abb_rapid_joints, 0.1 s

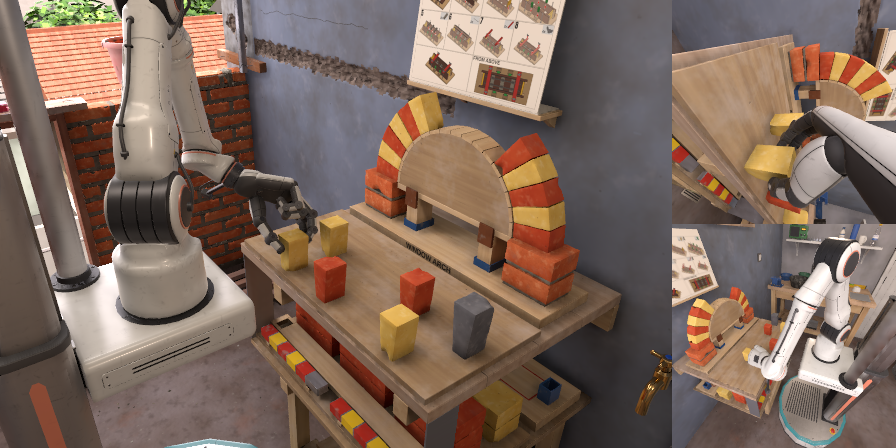R joints -54 22 134 -88 73 73, 406 137 84, -1 -71 -70, 100 -1 0, 50, tips 20 30 176, 34 101 178, 9 101 177, -14 57 89, -30 57 80. Torso joints 538. Base. Camera -155 -823 709, 52 72 -46, 81 -58 -1
MoveAbsJ [-54.4,21.6,134.2,-87.7,73.1,73.0], vmax, fine, tool0;
g_MoveTo 49.5;
Set_thumb [20.4,30.1,176.4];
Set_index [33.5,100.8,177.9];
Set_middle [9.1,101.0,177.4];
Set_ring [-14.2,57.0,88.9];
Set_little [-30.0,56.6,79.6];
Set_torso [538.3];
Set_base [0.0,0.0,0.0];

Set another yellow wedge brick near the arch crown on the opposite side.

MoveAbsJ [-54.0,18.9,134.5,-87.3,73.9,70.3], vmax, fine, tool0;
g_MoveTo 34.6;
Set_thumb [25.4,70.9,164.4];
Set_index [31.4,79.9,172.9];
Set_middle [7.9,82.2,171.7];
Set_ring [-14.2,58.0,84.9];
Set_little [-29.5,57.5,76.7];
Set_base [-0.1,0.0,0.0];
